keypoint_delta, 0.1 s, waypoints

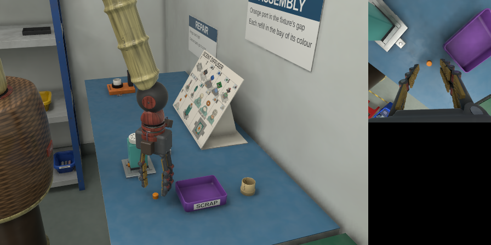R -79 618 828, 0 100 0, 92 0 -40, 59. Base. Camera 670, 0 45 89, 100 -1 0

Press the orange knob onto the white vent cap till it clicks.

R500507501528501488471501512 B500500500
